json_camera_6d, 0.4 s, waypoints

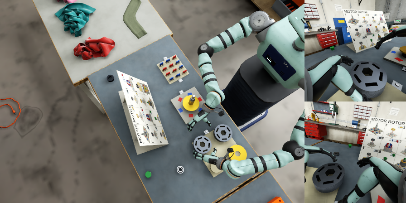R 267 149 1209, 17 80 57, -97 24 -5, 81, tips 13 -19 99, 18 98 99, 3 98 100. L 290 271 1201, -6 -34 94, 99 -14 1, 81, tips 13 19 99, 18 -97 99, 4 -98 100. Base. Camera 1279, -4 -34 -94
{"right": {"position": [0.267, 0.149, 1.209], "rotation": [0.179, 0.545, -0.819, -0.969, 0.240, -0.052], "gripper": 0.081, "thumb": [0.013, -0.019, 0.099], "index": [0.018, 0.098, 0.099], "middle": [0.003, 0.098, 0.100]}, "left": {"position": [0.290, 0.271, 1.201], "rotation": [-0.131, -0.931, -0.342, 0.989, -0.145, 0.015], "gripper": 0.081, "thumb": [0.013, 0.019, 0.099], "index": [0.018, -0.097, 0.099], "middle": [0.004, -0.098, 0.100]}, "base": [0.000, 0.000, 0.000]}

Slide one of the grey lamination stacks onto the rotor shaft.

{"right": {"position": [0.279, 0.215, 1.222], "rotation": [0.135, 0.484, -0.864, -0.978, 0.208, -0.036], "gripper": 0.081, "thumb": [0.013, -0.019, 0.099], "index": [0.018, 0.097, 0.099], "middle": [0.003, 0.098, 0.100]}, "left": {"position": [0.290, 0.270, 1.201], "rotation": [-0.132, -0.931, -0.341, 0.989, -0.145, 0.014], "gripper": 0.080, "thumb": [0.013, 0.019, 0.098], "index": [0.018, -0.097, 0.099], "middle": [0.004, -0.098, 0.100]}, "base": [0.000, 0.000, 0.000]}
